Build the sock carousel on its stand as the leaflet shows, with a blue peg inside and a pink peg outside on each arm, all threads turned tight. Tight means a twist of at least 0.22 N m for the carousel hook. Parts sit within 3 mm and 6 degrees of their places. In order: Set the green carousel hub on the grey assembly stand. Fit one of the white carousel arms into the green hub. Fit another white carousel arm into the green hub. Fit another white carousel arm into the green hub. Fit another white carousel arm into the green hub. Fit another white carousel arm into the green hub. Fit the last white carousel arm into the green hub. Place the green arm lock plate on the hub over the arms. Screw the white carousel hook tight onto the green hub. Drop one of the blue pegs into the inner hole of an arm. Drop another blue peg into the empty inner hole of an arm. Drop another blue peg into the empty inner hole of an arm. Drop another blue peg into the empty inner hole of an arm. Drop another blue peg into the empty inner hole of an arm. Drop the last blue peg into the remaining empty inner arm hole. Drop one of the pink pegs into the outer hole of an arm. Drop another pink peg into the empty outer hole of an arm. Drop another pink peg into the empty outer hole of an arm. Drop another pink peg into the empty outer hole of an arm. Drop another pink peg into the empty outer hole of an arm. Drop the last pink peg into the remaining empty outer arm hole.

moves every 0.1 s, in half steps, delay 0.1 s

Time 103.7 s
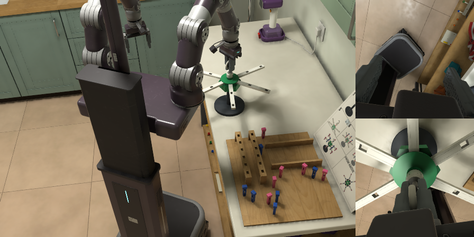C543 R540788634501600500543500410011e518676596 L433778673500600500596500528094e419668630

R498500498500620500500
R498500500500618500500
R498500500500618500500
R498500500500620500500
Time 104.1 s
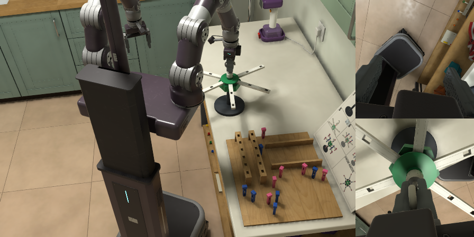C543 R540788634500600500459500409011e518676596 L433778673500600500596500528094e419668630

R498500500500620500500
R498500500500620500500
R498500500500616500500
R498500500500600500500
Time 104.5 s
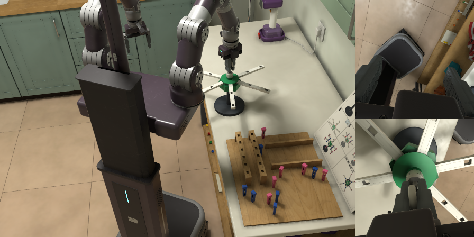C543 R540788634500600500401500483011e518676596 L433778673500600500596500528094e419668630

R498500500500578500500
R500500500500546500500
hold
hold
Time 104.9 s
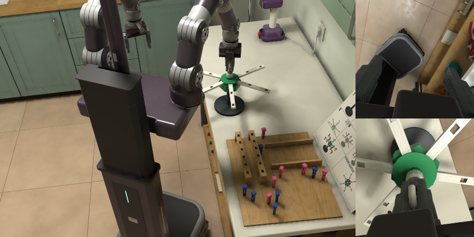C543 R540788634500600500402500520011e518676596 L433778673500600500596500528094e419668630

hold
R500500500500500500540
R500498500500500500540
R498498498500498500534
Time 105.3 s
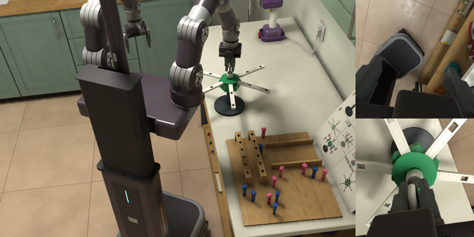C543 R540788634500600500402500521047e518676596 L433778673500600500596500528094e419668630

hold
hold
hold
R500498500502484500500
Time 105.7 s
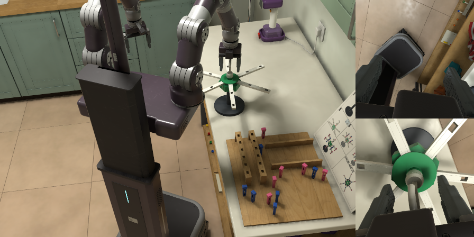C543 R540788634500600500402500520066e518676596 L433778673500600500596500528094e419668630

R500498500502458500500
R500498498500426500500
R500498498500400500500
R500498498500386500500
